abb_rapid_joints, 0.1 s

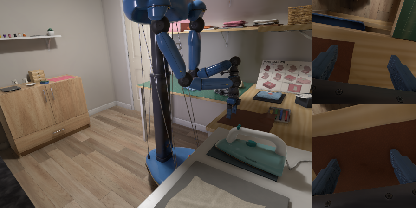R joints -38 18 73 0 -91 38, 443 71 830, 0 0 -100, -1 100 0, 94. L joints 13 -8 122 0 -114 -13, 364 282 930, 0 0 -100, 0 100 0, 94. Torso joints 756. Base. Camera 831 -1129 1380, -63 69 -36, 76 65 -6
T_ROB_R: MoveAbsJ [-38.3,17.7,73.0,-0.1,-91.1,37.8], vmax, fine, tool0;
T_ROB_R: g_MoveTo 94.0;
T_ROB_L: MoveAbsJ [13.2,-7.8,122.2,0.0,-114.3,-13.1], vmax, fine, tool0;
T_ROB_L: g_MoveTo 94.0;
Set_torso [756.2];
Set_base [0.0,0.0,0.0];

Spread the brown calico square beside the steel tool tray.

T_ROB_R: MoveAbsJ [-38.3,17.8,72.4,-0.1,-90.5,37.8], vmax, fine, tool0;
Set_base [0.0,-0.2,0.0];
